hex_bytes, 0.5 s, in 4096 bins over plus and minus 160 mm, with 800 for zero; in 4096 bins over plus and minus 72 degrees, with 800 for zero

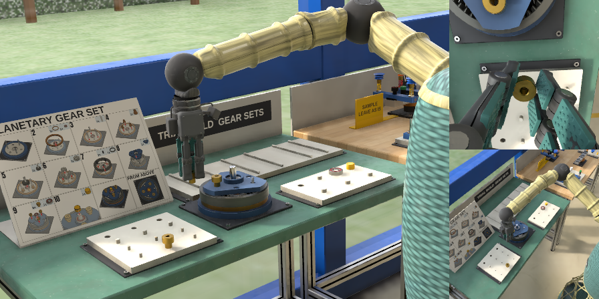R -104 470 1453, 0 100 0, 31 0 -95, 23. Camera 615, -2 28 96, 100 6 0

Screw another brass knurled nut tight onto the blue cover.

A3B5F976F8057FD5C2E27
